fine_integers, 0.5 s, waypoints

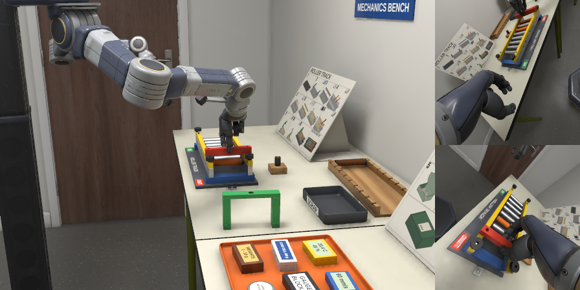R 483 -214 106, 2 2 -100, 15 99 2, 13, tips 15 32 124, 23 60 125, 6 59 126, -10 42 56, -22 42 51. L 400 300 153, -1 0 -100, -64 77 0, 30, tips 15 -25 124, 24 -69 125, 7 -69 125, -10 -40 66, -22 -39 59. Base. Camera 16 -1517 511, 30 91 -28, 95 -32 -2
48332,-21376,10564,2400,31118,290,1269,1533,3215,12396,2315,6019,12496,627,5949,12560,-1046,4197,5626,-2192,4188,5081,40043,29981,15291,10726,-29437,-5,2954,1477,-2475,12397,2356,-6918,12508,654,-6941,12489,-988,-4034,6632,-2162,-3946,5939,0,0,0

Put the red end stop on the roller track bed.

48294,-21356,10133,2409,31119,285,51,1627,5093,11758,2203,5150,12213,537,4947,12038,-1067,4220,5604,-2153,4187,5071,40042,29985,15291,10726,-29439,-2,2963,1477,-2419,12440,2349,-6991,12485,639,-6864,12566,-988,-4034,6636,-2174,-3957,5892,0,4,2
